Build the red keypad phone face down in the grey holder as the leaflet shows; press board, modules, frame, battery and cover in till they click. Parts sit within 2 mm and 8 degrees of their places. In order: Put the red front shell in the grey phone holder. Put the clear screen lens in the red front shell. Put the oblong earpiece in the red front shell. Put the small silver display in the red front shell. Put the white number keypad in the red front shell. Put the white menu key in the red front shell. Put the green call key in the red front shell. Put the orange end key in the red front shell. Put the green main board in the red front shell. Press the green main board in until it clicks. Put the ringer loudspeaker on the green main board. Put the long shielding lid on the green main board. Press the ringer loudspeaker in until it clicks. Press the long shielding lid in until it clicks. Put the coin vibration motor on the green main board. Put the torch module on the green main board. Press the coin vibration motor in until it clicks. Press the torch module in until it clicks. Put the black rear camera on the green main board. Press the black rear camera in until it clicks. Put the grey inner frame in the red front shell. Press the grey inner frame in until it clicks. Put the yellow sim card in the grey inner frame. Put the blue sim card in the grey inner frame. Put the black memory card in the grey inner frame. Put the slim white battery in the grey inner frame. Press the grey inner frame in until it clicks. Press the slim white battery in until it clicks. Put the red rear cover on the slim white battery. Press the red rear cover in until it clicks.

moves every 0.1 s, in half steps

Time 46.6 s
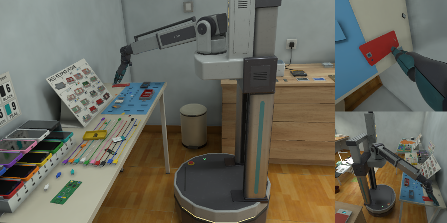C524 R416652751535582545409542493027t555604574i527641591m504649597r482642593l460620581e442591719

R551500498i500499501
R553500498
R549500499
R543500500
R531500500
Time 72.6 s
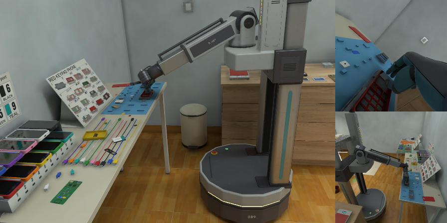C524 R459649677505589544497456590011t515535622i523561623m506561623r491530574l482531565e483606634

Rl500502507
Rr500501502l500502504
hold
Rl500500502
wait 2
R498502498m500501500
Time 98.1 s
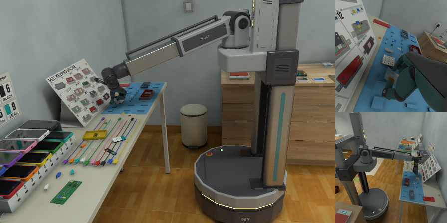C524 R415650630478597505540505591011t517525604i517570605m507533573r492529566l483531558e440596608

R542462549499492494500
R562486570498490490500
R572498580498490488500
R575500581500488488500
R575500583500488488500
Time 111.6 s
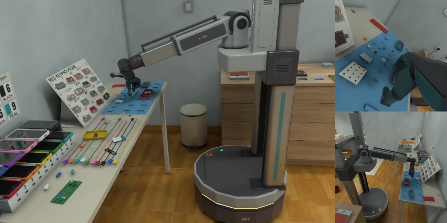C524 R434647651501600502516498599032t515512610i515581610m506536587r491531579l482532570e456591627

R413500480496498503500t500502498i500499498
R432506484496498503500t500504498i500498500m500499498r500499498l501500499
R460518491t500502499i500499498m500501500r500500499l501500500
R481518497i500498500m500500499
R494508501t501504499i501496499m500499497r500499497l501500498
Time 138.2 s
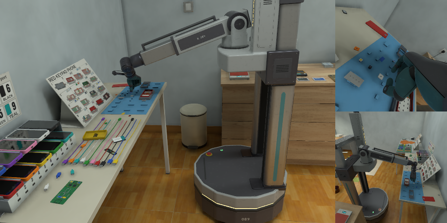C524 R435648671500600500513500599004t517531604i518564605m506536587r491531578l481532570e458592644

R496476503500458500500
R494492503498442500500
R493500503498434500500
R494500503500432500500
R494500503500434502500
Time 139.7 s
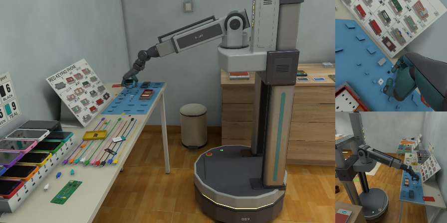C524 R431646673500600501401500488005t517531604i518564605m506536587r491531578l481532570e481589673

R493502503498432500500
R493502503498432500500
R493502503496434499500
R491500504498434498500
R491500504498434498500
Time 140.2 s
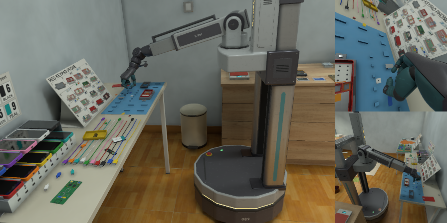C524 R429646673500600501427500432005t517531604i518564605m506536587r491531578l481532570e471589687

R493502503498434498500
R493502503498434498500
R492502501498434498500
R492506501500438498500
R494524501500460498500
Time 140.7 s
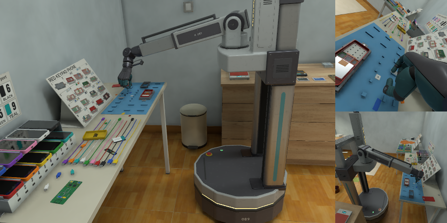C524 R427647674499600500477500403005t517531604i518564605m506536587r491531578l481532570e454591694

R498538500498482498500
R500528500
hold
hold
hold
R500478502500510500500t500499500i500501500
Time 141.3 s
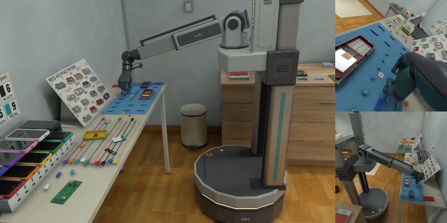C524 R427652674500600499481499402005t517531604i518564605m506536587r491531578l481532570e451595695

R501458504500522500500
R505468503500540500500
R507490505502556500500
R509500504502562500500
R509500504500564502500
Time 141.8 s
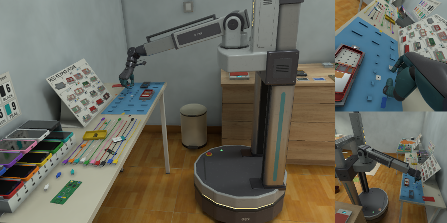C524 R429646675501600500444500417006t517530604i518565605m506536587r491531578l481532570e464590693

R509500506500566502500
R509500506500564502500
R509500504500564502500
R509500504502564502500
R507500505502564500500
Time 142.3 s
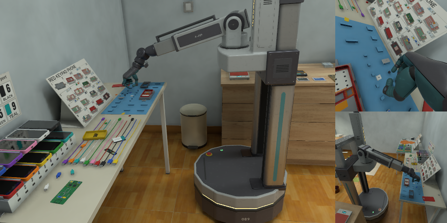C524 R431646676500600500406500465006t517530604i518565605m506536587r491531578l481532570e479589683

R507500505500564500500
R507502505502562502500
R507506503502558502500
R504522501502540500500
R500534502502518500500
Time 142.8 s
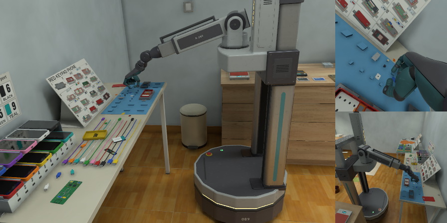C524 R433648677500600500401500517006t517530604i518565605m506536587r491531578l481532570e484590672

R498526502
hold
hold
hold
R498516488
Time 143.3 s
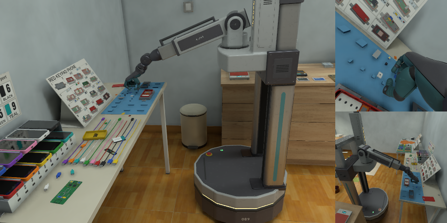C524 R433652677500600501402500519006t517530604i518565605m506536587r491531578l481532570e484593671

R496530478498498500500
R496530478
R497526486500498500500
R497522494
R498518498
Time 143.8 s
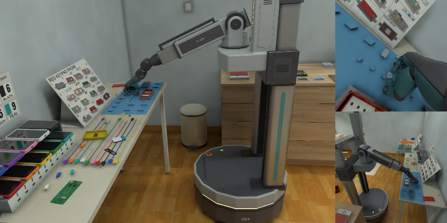C524 R432659673500600500402500518006t517530604i518565605m506536587r491531578l481532570e483599668

R500512500
R500504500
hold
Rt500502500i500499500
Rt500505500i500496500
hold
Ri501495500
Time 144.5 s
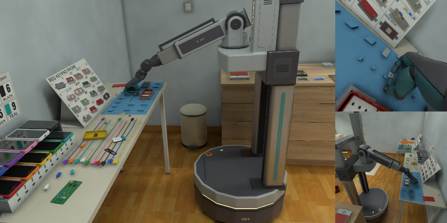C524 R433660673500600500402500518001t517534604i518563605m506536587r491531578l481532570e483600668

Rt500502500i501495499
Rt500499500i500498499
Rt500499499i500498499m500500499l501500499
Rt500502497i500497498m500498496r500499496l502500497
Rt501504498i501496498l502499496
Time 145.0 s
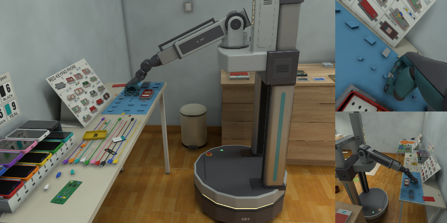C524 R433660673500600500402500518000t517533604i519559604m506536586r491531577l482532569e483600668

Rm500498496r500499496l502499496
R498498500m500498496r500499496l502499496
Rt500503498m500498496r500499496l502500496
R498498502m500499496r500499496l501500496
R500496502m500499496r500499496
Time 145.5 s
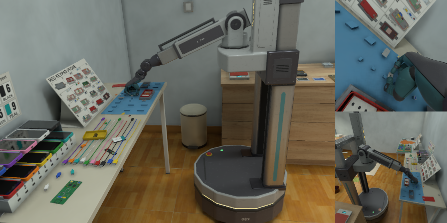C524 R432660673500600500402500518000t518534604i519560604m506533580r492530572l484531563e483600668

R500494502m500499496r500499496l500500498
R499492504m500499496r500499496l500500498
R500488508
R501482518
R504478524m500501498r500500497
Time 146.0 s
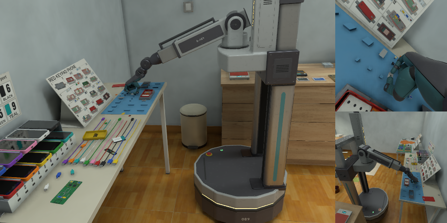C524 R433656675500600500402500518000t518535604i519560604m507532575r492528568l483531559e483597670

R503486516
hold
hold
R498482500
R498464500
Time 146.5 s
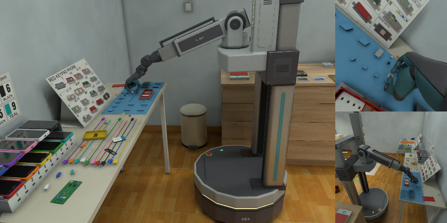C524 R433653677500600500402500518000t518535604i519560604m507533573r492528567l483531559e484594671

R498462502
R498470502
R500484500
hold
hold
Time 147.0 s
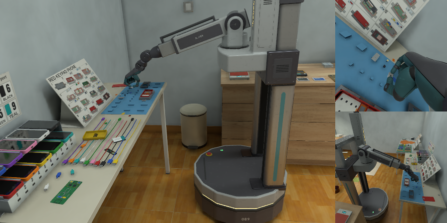C524 R433646677500600500402500518000t518535604i519560604m507533573r492528567l483531559e484589671

hold
R498500502 B496501500
B485502500
B469503500
B457504501
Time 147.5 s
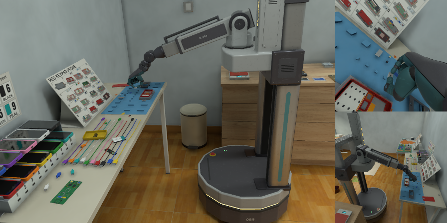C524 R442647675500600500402500518000t518535604i519560604m507533573r492528567l483531559e491589670

B450505501
B449506501
B454505501
B465504501
B480502500
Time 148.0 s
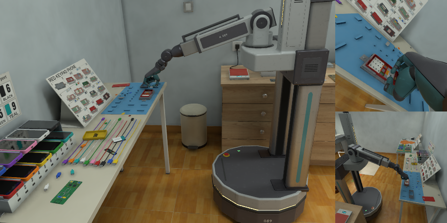C524 R466646670500600500402500517000t518535604i519560604m507533573r492528567l483531559e515589665

hold
hold
hold
hold
R484498499499502492500
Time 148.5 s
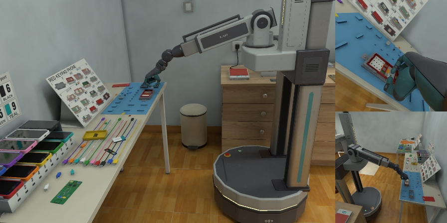C524 R466646670501600500402501518000t518535604i519560604m507533573r492528567l483531559e517589665

R463502497497506484500
R453512497496508480500
R455520498496506480500
R471528499495504487500
R492530500
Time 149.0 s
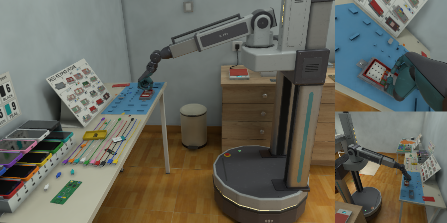C524 R457651669516599496404516522000t518535604i519560604m507533573r492528567l483531559e500590665

R500520500500500500500t499503498r500501498
hold
hold
hold
R500504500500496500500
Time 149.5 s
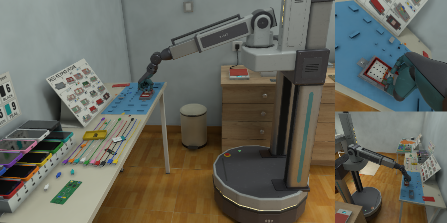C524 R457653669515599496404516522000t518535604i519560604m507533573r492529566l483531559e500592665

R500510498500494500500
R500510498500494500500
R500508500
R498506502
Rt499502498i500496498
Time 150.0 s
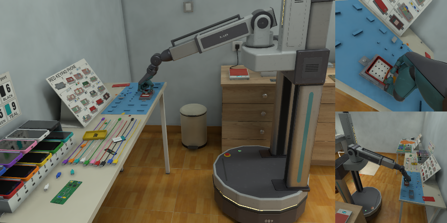C524 R457655669515599497403516519000t518535604i519560604m507533573r492529566l483531559e500594665

Rt500501499i500499499r500500499
R500500500t500499500i500501500r500499500l501500500
Rr499500500l499500500
Rt500498500i500501500r500500499l499500500
Ri500502500m500501503r500500503l500500503
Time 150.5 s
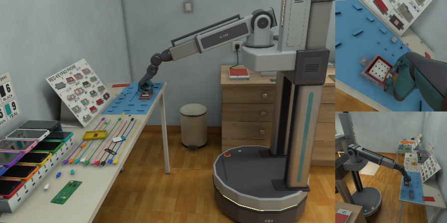C524 R457655669515599497403516519000t517533604i519561604m507533573r492529566l482530559e500594665

Rm500502506r500500505l501501506
Rm500502506r499502509l500501506
Rm500502509l500501505
Rm500501506r499502505l500501504
Rm500501506r500501503l500501506
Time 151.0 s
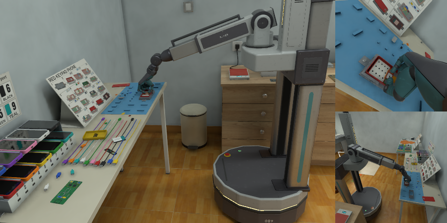C524 R457655669515599497403516519001t518533604i519563604m507535583r491531576l482532566e500594665

R498496502m500501503
R501480504501500504500m500501503r500500501l500501502
R503466507501500508500l500500502
R505470517503500514500l500500501
R506480523503500518500
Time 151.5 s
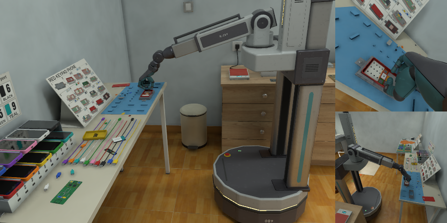C524 R458649671507600499402508519002t518533604i519563604m507536587r491531578l482532570e504590666

R506488521503500518500
R505494513502500512500
R503498507501500506500
R501500504
hold
hold
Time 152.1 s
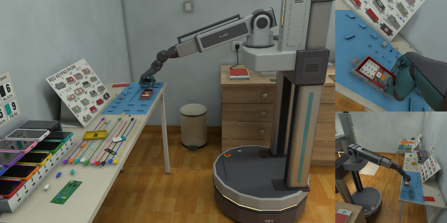C524 R458648674500600500402500519002t518533604i519563604m507536587r491531578l482532570e509590668

R479500518
R458498538
R442496550
R441494552
R451494544
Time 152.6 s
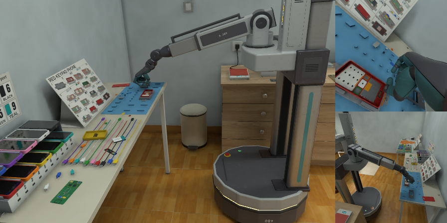C524 R447647684500600500402500519002t518533604i519563604m507536587r491531578l482532570e498590677

R467498531
R483500516
hold
hold
hold
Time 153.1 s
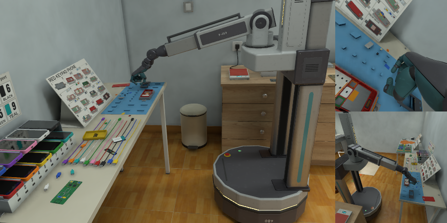C524 R443647687500600500402500519002t518533604i519563604m507536587r491531578l482532570e494590680

hold
hold
R500500502
hold
R500500500
R500500500
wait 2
B502503500
B509510500
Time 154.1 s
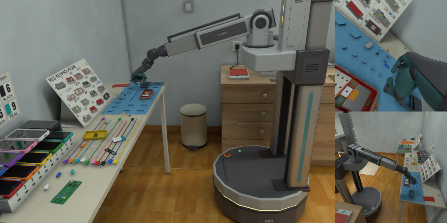C524 R443646687500600500402500519002t518533604i519563604m507536587r491531578l482532570e494590680

B519520500
B528529501
B535537501
B539541501
B540542501
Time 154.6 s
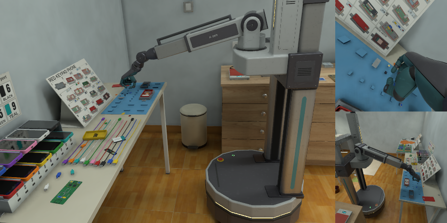C524 R425647671500600500402500519002t518533604i519563604m507536587r491531578l482532570e477590664

B538540500
B533535500
B527528500
B518519500
hold
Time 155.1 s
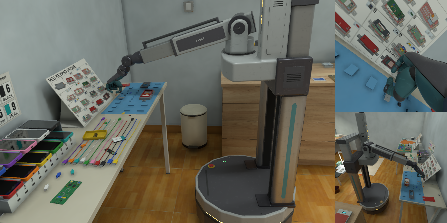C524 R408647655500600500402500518002t518533604i519563604m507536587r491531578l482532570e459590648

hold
hold
hold
hold
hold
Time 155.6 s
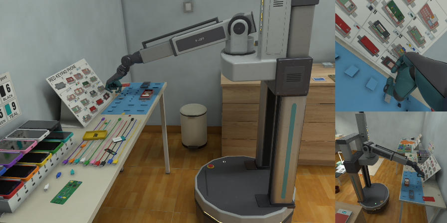C524 R408647655500600500402500518002t518533604i519563604m507536587r491531578l482532570e459590647

hold
R502500469500516500500t500498500i499502501
R504500434500534500500
R505500409500546500500
R505500399500552500500
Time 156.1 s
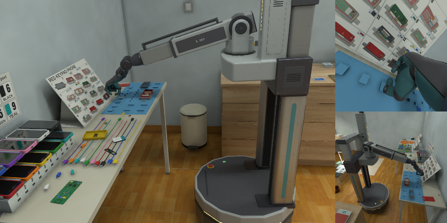C524 R409647643500600500408500539004t518531604i518564605m507536587r491531578l482532570e460590632

R504500393500556500500
R504500395500556500500
R504500395500556500500
R504500395500556500500
R504500395500556498500
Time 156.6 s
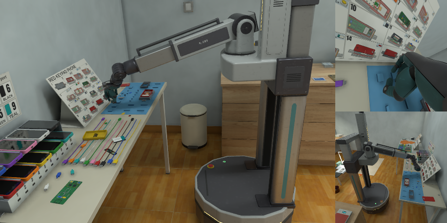C524 R411646614499600500441499581005t518531604i518564605m507536587r491531578l482532570e455590597

R506500395498556498500
R506500395498556498500
R504502393500556498500
R505504397500554498500
R504508406497550496500
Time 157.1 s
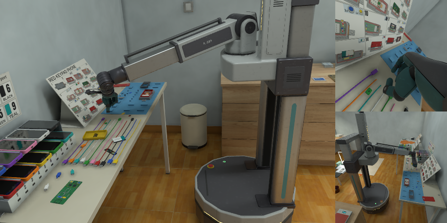C524 R413646585499600501490499599005t518531604i518564605m507536587r491531578l482532570e443591565

R503522438497534496500
R501534473
R501524494498504498500
R500508500
hold
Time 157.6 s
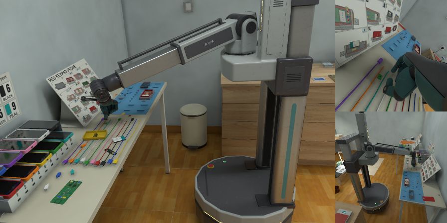C524 R414652577500600501506499600005t518531604i518564605m507536587r491531578l482532570e438595557

hold
R490516500498498498500
R482532499498496498500
R482534499
R485528499500496500500
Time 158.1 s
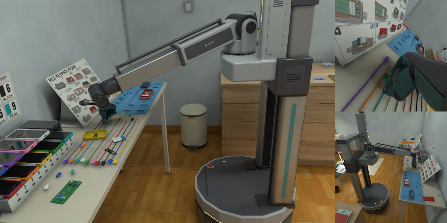C524 R410658576501600500504500600005t518531604i518564605m507536587r491531578l482532570e435600557

R492522500
R498518500
R500510502498500500500
hold
hold
Rt500502500i500499501
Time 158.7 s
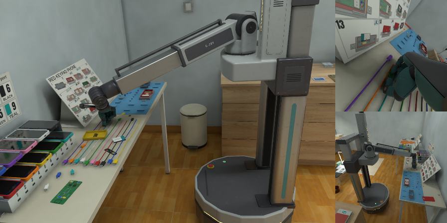C524 R410660576500600499503501600004t518531604i518564604m507536587r491531578l482532570e435603557

Rt500505500i501496500
hold
Rt500504500i501496500
Ri500496499
Rt500498499i499500500
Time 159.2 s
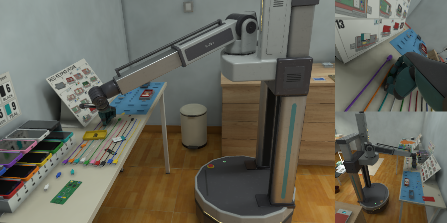C524 R410661576500600499503501600000t518535605i519559604m507536587r491531578l482532570e435603557

Rt500500498i500498499m500499498r500500498l501500499
Rt500501498i500497499m500498496r500499496l502499496
Rt501503498i501496498m500498496
Rt501504499m500498496r500499496l502499496
R498498502i501496498m500498496r500499496l501499496
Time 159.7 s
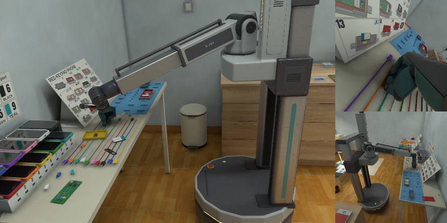C524 R410661576501600499503501600000t518535604i519559604m507534582r491530574l483531565e435603557

Rt500503498m500498496r500499496
R498498502m500499496r500499496l501500497
R500496500m500499496r500499496l501500498
R500492500
R502490502m500500497r500499496l501501498
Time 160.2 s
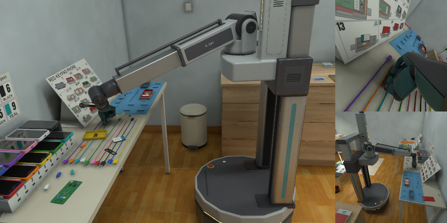C524 R410659576501600499503501600000t518536604i519559604m507532577r492529570l483530561e435602557

R509486502
R516480501
R520478500m500500497r500500497
R515486501
hold
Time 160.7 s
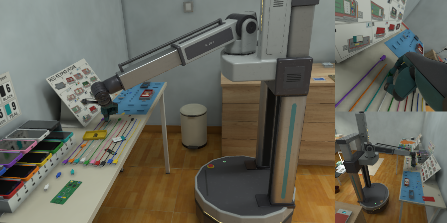C524 R414655576500600499503501600000t518536604i519559604m507532573r492528567l484531559e439598557

hold
hold
hold
R503470506
R507444517
R523454546500502500500
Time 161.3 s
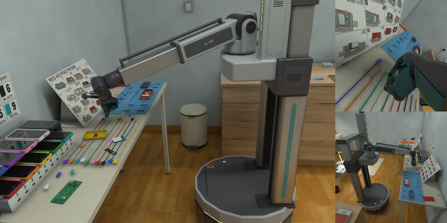C524 R415648578500600499503501600000t518536604i519559604m507532572r492528567l484531559e440593559

R539480576500504500500
R546494591500504500500
R548500593500504500500
R548500593502506500500
R548500591
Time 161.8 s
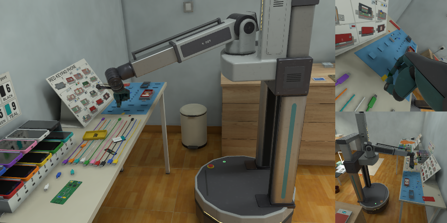C524 R428646603500600499507501600000t518536604i519559604m507532572r492528567l484531559e452590579

R548500593502504500500
R546500593500504500500
R546500593500506498500
R548500593
R548500591502504500500
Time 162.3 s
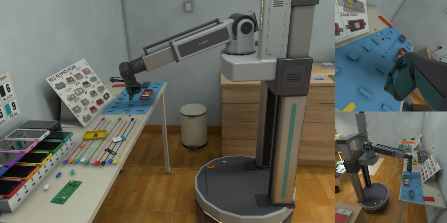C524 R441646628500600499511501599000t518536604i519559604m507532572r492528567l484531559e464589601

R548500593502504500500
R546500593502506500500
R546500591
R548500593502504500500
R548500593502506500500
